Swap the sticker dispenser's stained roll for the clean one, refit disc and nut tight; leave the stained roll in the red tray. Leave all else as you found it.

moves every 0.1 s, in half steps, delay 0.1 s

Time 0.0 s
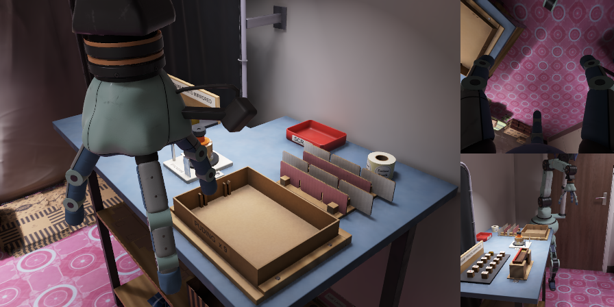C529 R482563329500600500437500423142t500418647i571541647m429541647e564486304

hold
B500501499
B501503497
B502505493
B503508489
B503511486
B504514483
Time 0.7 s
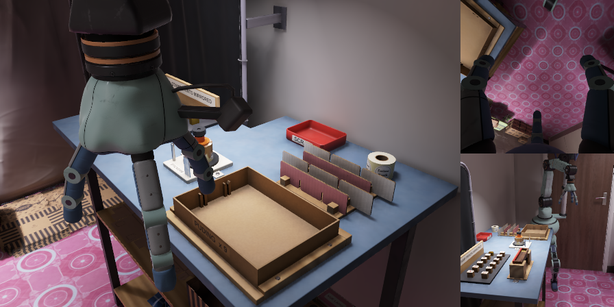C529 R481563331500600500435500424142t500418647i571541647m429541647e562486303

B505516479
B507519475
B508521472
B508523471
B508525468
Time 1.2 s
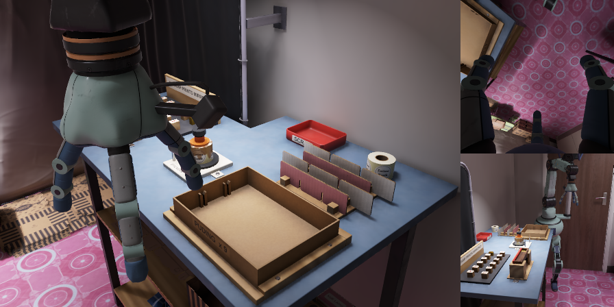C529 R475563334500600500428500431142t500418647i571541647m429541647e553486299

B509527464
B510529462
B511531460
B512533457
B512534455
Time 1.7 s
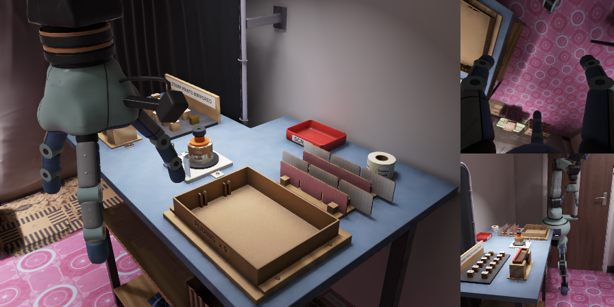C529 R468563340500600500420500440142t500418647i571541647m429541647e542486296

B512534455
B513535454
B514537452
B514538450
B514538450
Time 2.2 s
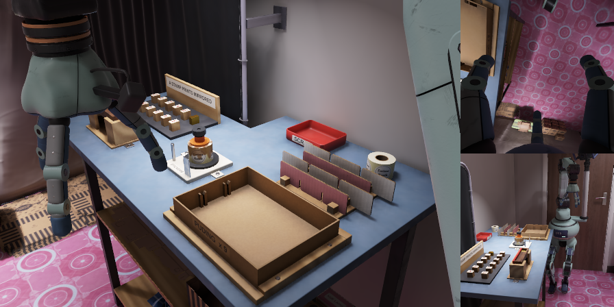C529 R460563351500600500411500455142t500418647i571541647m429541647e525486294

B514538450
B514539448
B514539449
B514538450
B514538451
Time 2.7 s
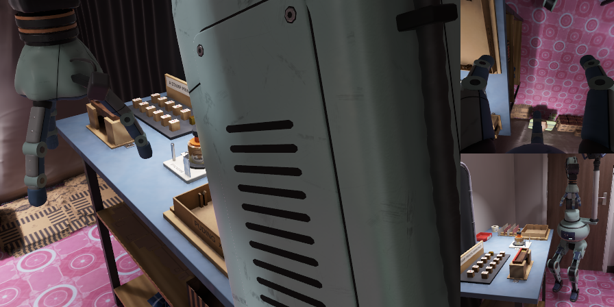C529 R452563364500600500403500475142t500418647i571541647m429541647e502486295

B514538450
B513537452
B513537452
B512535454
B512533456
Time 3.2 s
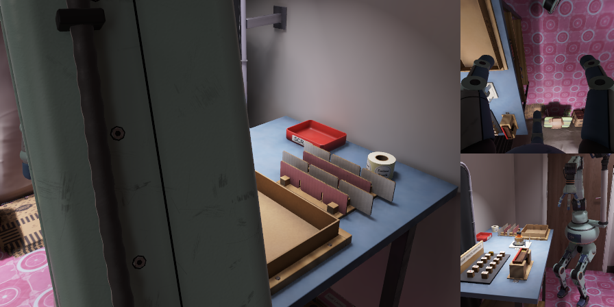C529 R448563377500600500400500494142t500418647i571541647m429541647e484486300

B512532457
B511530460
B510529462
B509527466
B509526467
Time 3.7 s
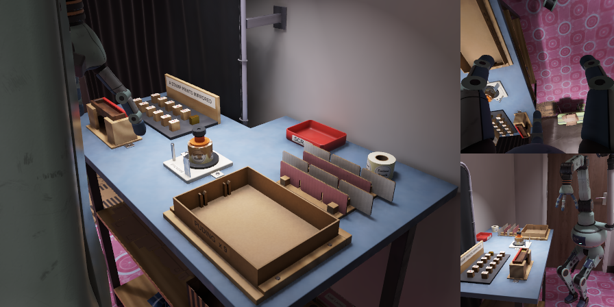C529 R447563389500600500400500509142t500418647i571541647m429541647e471486307

B508523470
B507520473
B506518476
B505516479
B504514483
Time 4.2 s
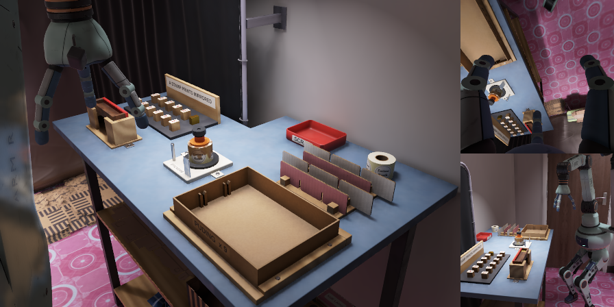C529 R447563396500600500402500519142t500418647i571541647m429541647e464486311

B503511486
B503508489
B502505493
B501503497
B501502498
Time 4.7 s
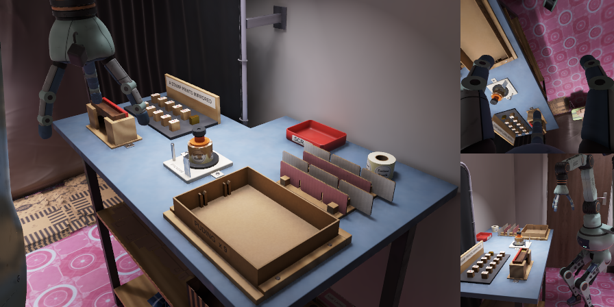C529 R447563400500600500403500524142t500418647i571541647m429541647e460486314

B502504494
B505508488
B508513482
B510518476
B512521471
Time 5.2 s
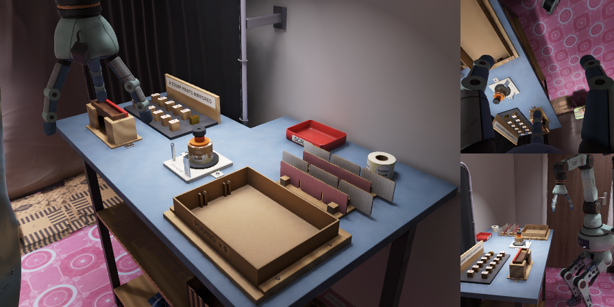C529 R449563403500600500404500528142t500418647i571541647m429541647e457486319

B514524467
B517527462
B519530458
B520533454
B521534452
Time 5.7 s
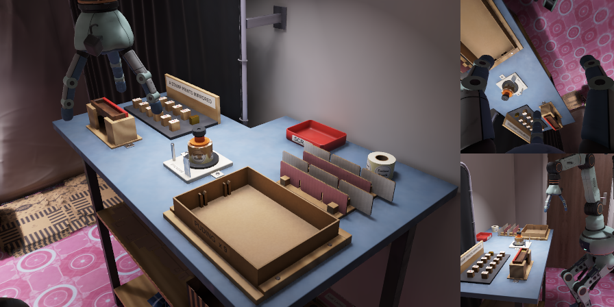C529 R453563417500600500409500542142t500418647i571541647m429541647e448486332

B522534451
B523536449
B523536449
B523536448
B522536449
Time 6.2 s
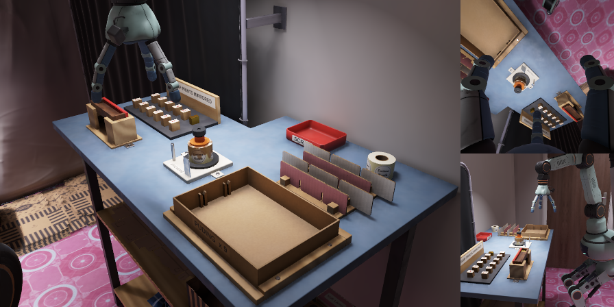C529 R460563432500600500418500557142t500418647i571541647m429541647e442486347

B521535451
B521533453
B520531456
B517528460
B515526464
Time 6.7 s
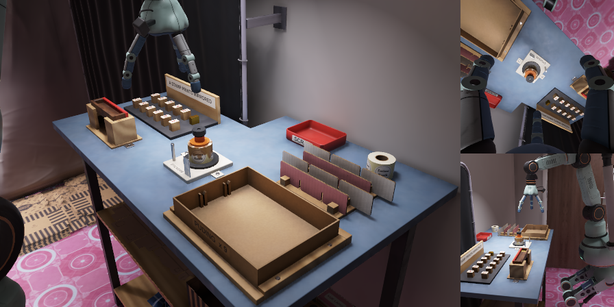C529 R473563447500600500430500572142t500418647i571541647m429541647e438486369

B513523469
B511519474
B509514479
B507510485
B504507491
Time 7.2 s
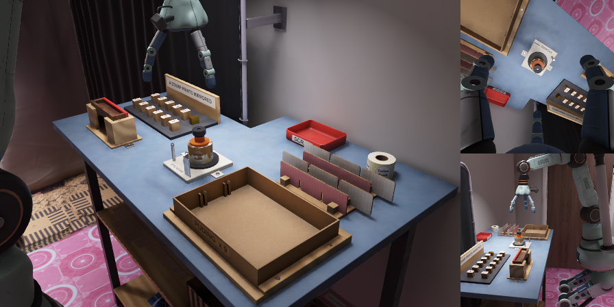C529 R480563453500600500438500579142t500418647i571541647m429541647e437486379

hold
hold
hold
hold
hold
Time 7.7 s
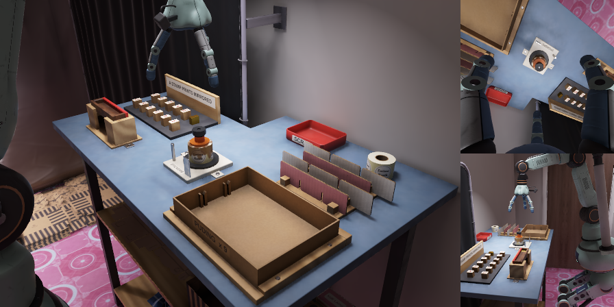C529 R481563454500600500439500579142t500418647i571541647m429541647e437486379

hold
hold
R500508504500538500500t500507500i494497500m506497500
R503516510500576500500t500512500i490494500m510494500
R502518512500590500500t500511500i490494500m510494500
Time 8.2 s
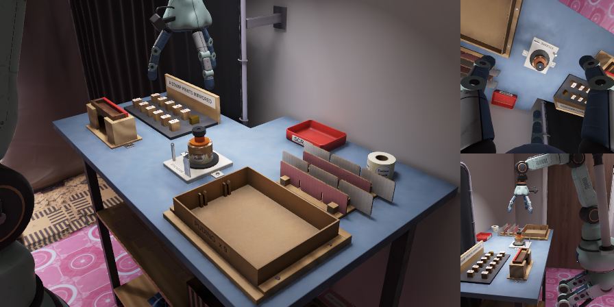C529 R481565455500600500464500593135t500425647i565538647m435538647e438486381

R502518512500590500500t500509499i491495499m509495499
R503520510500590500500t500506500i491495500m509495500
R503520510500590500500t500505500i490495500m510495500
R501518509500590500500t500506500i490494500m510494500
R501518509500590500500t500507500i490494500m510494500
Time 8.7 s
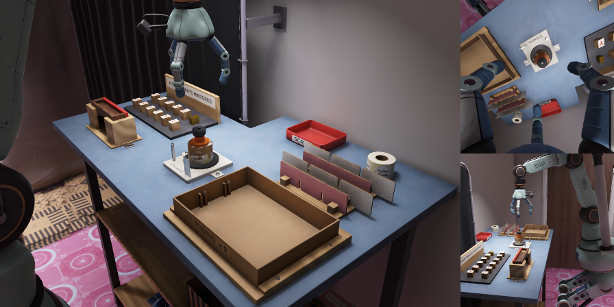C529 R481570458500600500540500592108t500435647i552531647m448530647e439488383

R501520507500590500500t500508500i490494500m510494500
R501520507500590500500t500508500i490494500m510494500
R501520507500592500500t500508500i490494500m510494500
R500520506500592500500t500508500i490494500m510494500
R500520504501588498500t500508500i489494500m511494500
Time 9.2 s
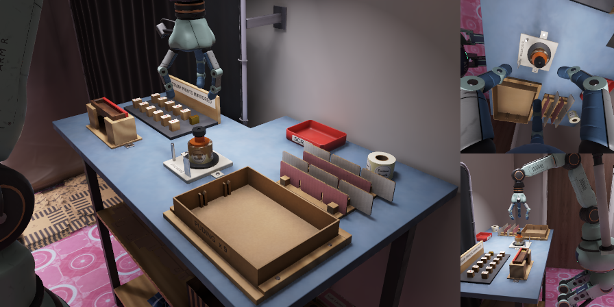C529 R482576460500600500598500521075t500448647i537521647m463521647e441489387

R500522504501590498500t500511500i490494500m510494500
R500522504500590500500t500512500i495497500m505497500
R500520504502590501500t500512500i496498500m504498500
R501520503500590500500t500508500i499499500m501499500
R501520503500588500500t500508498i487492496m513492496
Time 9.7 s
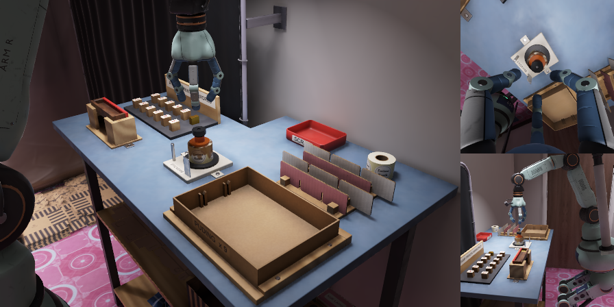C529 R482581461500600500584500446051t500463647i528516647m472516647e442490388

R501522503500590500500t500505500i499500500m501500500
R500522500500592500500t500511497i488493495m512493495
R500522500500592500500t500501501i506503502m495503502
R500520500500590500500i505503501m495503501
R499520502500590500500
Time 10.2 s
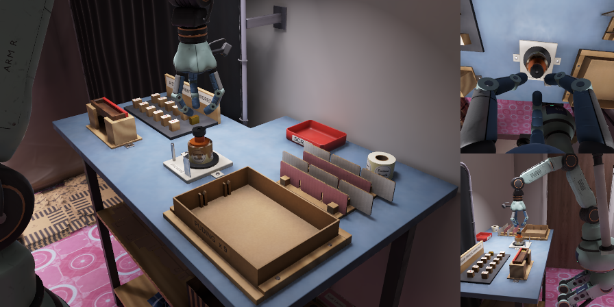C529 R482587461500600500515500401035t500472646i521512645m479512645e443491390

R500520500500584500500
R500514500498552499500
hold
R500500500500502500500
hold
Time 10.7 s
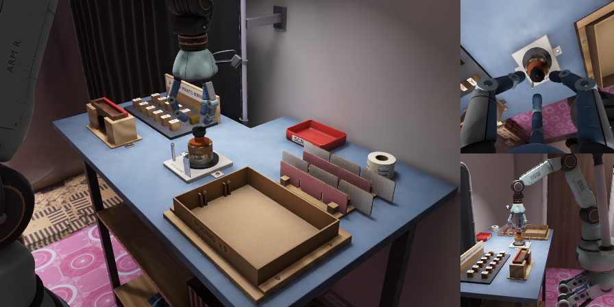C529 R482590461500600500467500406045t500469647i527515646m473515646e444492392

R500502500
R500514500500492500500
R500528500500488500500
R500534500500492500500
R500530500t500506500i495497500m505497500
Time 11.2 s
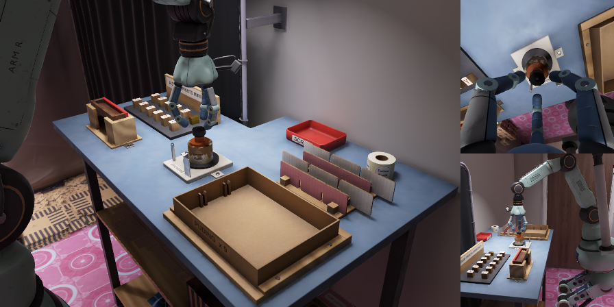C529 R482595461500600500472500404045t500469647i527516646m473515646e445493393

R499524497t500512500i490494500m510494500
R500516500t500509500i493496500m507496500
R500508500t500507498i492495497m508495497
Rt500513494i484491492m516491492
Rt500520489i476486485m524486485
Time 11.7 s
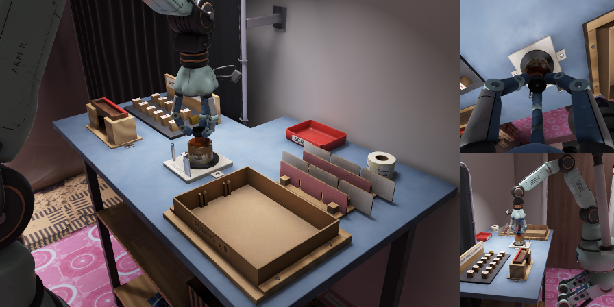C529 R482599461500600500472500404027t500479646i518510645m481511646e445494394

Rt500515493i482490491m518489490
Ri483491491
Rt500516492i481489489m520488488
R500500500500496500500t500515493i483491490m518489490
R500500500500480500500t500514493i483491491
R500500500500460500500t500511495i487493493m514491493
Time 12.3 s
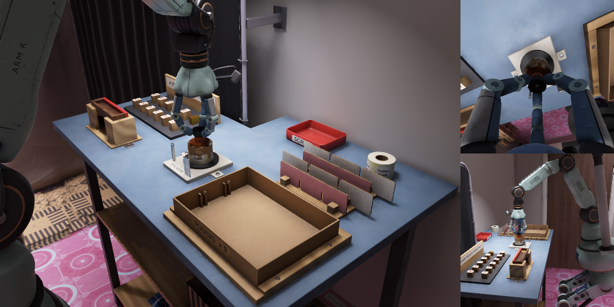C529 R482599461500600500476500403025t500479646i517510645m481511645e445494394

R500500500500430500500i488492494m514492493
R500500500502406501500t500510495i489492494m514493493
R500500500502394501500t500511495
R500500500501392498500t500512495i487491493m516492492
R500500500501394498500t500514494i485490492m518491491
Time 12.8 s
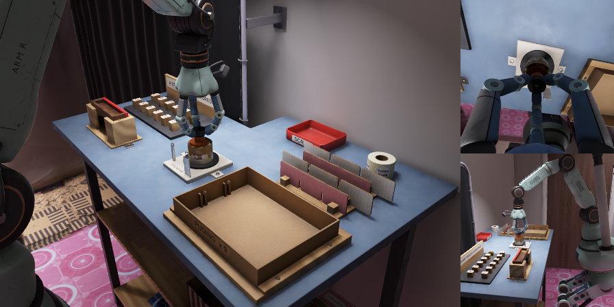C529 R482599461500600500551500414026t500479646i517510645m481510645e445494394

R500500500500394500500t500515493i485489491m519491490
R500500500500392500500
R500500500500392500500i485490491
R501500498500394500500
R501500498500394500500
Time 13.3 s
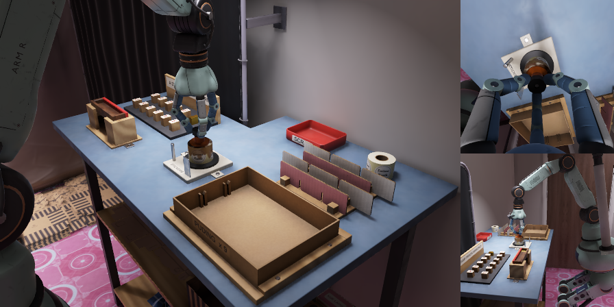C529 R482599461500600500599500488025t500479646i517510645m481510645e445494394

R501500498500394500500
R500500500500392500500m517491491
R500500500500392500500
R503500499500394500500
R503500499500394500500
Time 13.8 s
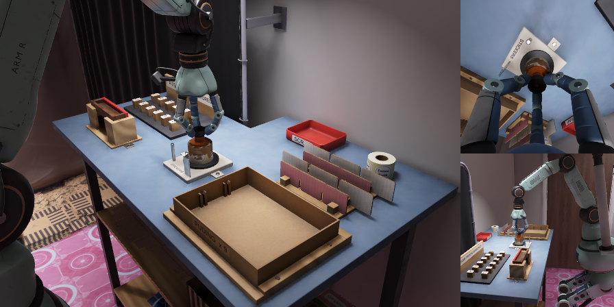C529 R481599461500600500563500578025t500479646i518510645m482510645e445494394

R502500501500392500500
R502500501500394500500
R502500501500392500500
R502500501500394500500
R502500501500392500500
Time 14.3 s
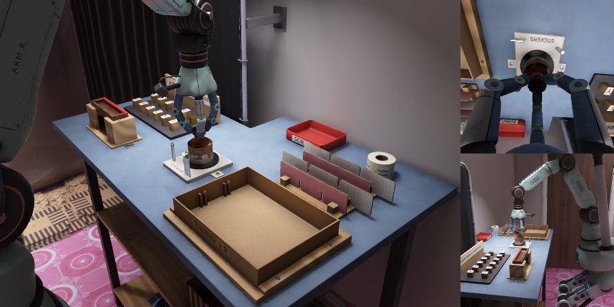C529 R482599461500600500458500591025t500479646i518510645m482510645e445494394

R502500501500394500500
R502500501502394501500
R500500500502394501500
R500500500501394498500
R500500500501394498500
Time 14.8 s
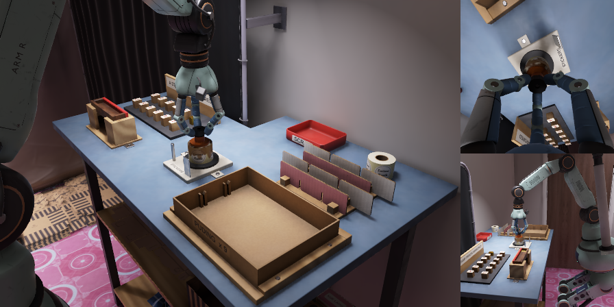C529 R482599461500600500401500513025t500479645i518510645m482511645e445494394

R500500500500392500500t500514494m516489491
R500500500500392500500
R500500500500400500500t500511496i488492494m513492494
R500498500500446500500t500504498i496497498m505498498
R500498500500500500500t500499500i501500500m500501500
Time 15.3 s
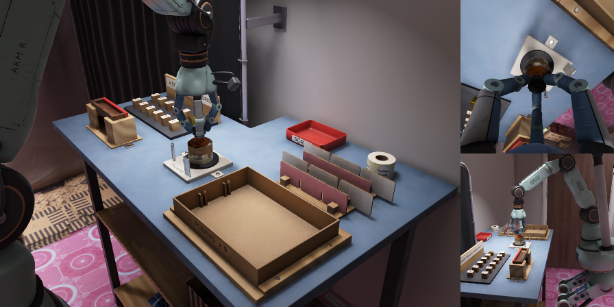C529 R482599461500600500431500428026t500479646i518510645m481510645e445494394

R500498500500554500500t500497500i503502500m498502500
R500498500500592500500
R500500500500606500500
R500500500500608500500m499500500
R500500500500606500500t500498500i502501501m498501500
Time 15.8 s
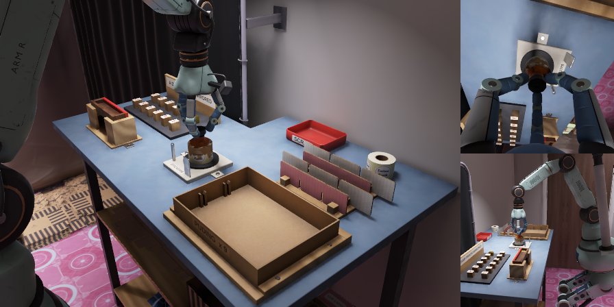C529 R482599461500600500403500477032t500476646i520512645m479512646e445494394

R500500500500608500500
R500500500500608500500t500498500i502501501
R500500500499610502500i502501501m499501501
R500500500499610502500t500499501m499501501
R502500501500610500500
